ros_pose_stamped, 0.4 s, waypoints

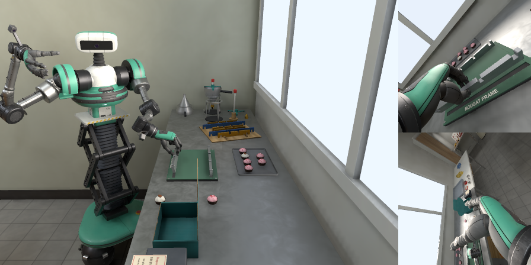R 426 -341 526, 68 73 -4, 66 -63 -40, 96, tips 15 -12 123, 21 106 124, 4 106 125, -13 107 122, -28 104 102. L 626 105 65, 13 32 -94, -60 -73 -33, 7, tips 15 -36 124, 24 -58 125, 6 -58 125, -10 -42 56, -22 -41 51. Base. Camera 1745 -625 660, -74 58 -35, 62 78 0
right_pose: {position: {x: 0.4262, y: -0.3406, z: 0.5262}, orientation: {x: -0.706, y: -0.149, z: -0.565, w: 0.401}}
right_gripper: {position: 0.0960}
right_thumb: {thumb_x: 0.0149, thumb_y: -0.0120, thumb_z: 0.1231}
right_index: {index_x: 0.0211, index_y: 0.1057, index_z: 0.1242}
right_middle: {middle_x: 0.0039, middle_y: 0.1063, middle_z: 0.1253}
right_ring: {ring_x: -0.0126, ring_y: 0.1067, ring_z: 0.1216}
right_little: {little_x: -0.0281, little_y: 0.1044, little_z: 0.1022}
left_pose: {position: {x: 0.6260, y: 0.1047, z: 0.0648}, orientation: {x: -0.931, y: 0.323, z: -0.008, w: 0.172}}
left_gripper: {position: 0.0069}
left_thumb: {thumb_x: 0.0152, thumb_y: -0.0363, thumb_z: 0.1240}
left_index: {index_x: 0.0237, index_y: -0.0580, index_z: 0.1250}
left_middle: {middle_x: 0.0058, middle_y: -0.0582, middle_z: 0.1246}
left_ring: {ring_x: -0.0103, ring_y: -0.0422, ring_z: 0.0558}
left_little: {little_x: -0.0219, little_y: -0.0412, little_z: 0.0509}
base: {forward: 0.0000, left: 0.0000, turn_left: 0.000}

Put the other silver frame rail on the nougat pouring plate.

right_pose: {position: {x: 0.4257, y: -0.3410, z: 0.5263}, orientation: {x: -0.705, y: -0.149, z: -0.565, w: 0.401}}
left_pose: {position: {x: 0.6253, y: 0.1047, z: 0.0632}, orientation: {x: -0.930, y: 0.324, z: -0.009, w: 0.171}}
left_gripper: {position: 0.0000}
left_thumb: {thumb_x: 0.0171, thumb_y: -0.0558, thumb_z: 0.1160}
left_index: {index_x: 0.0219, index_y: -0.0481, index_z: 0.1212}
left_middle: {middle_x: 0.0054, middle_y: -0.0498, middle_z: 0.1208}
left_ring: {ring_x: -0.0105, ring_y: -0.0424, ring_z: 0.0556}
left_little: {little_x: -0.0213, little_y: -0.0408, little_z: 0.0513}
base: {forward: -0.0002, left: 0.0001, turn_left: 0.000}
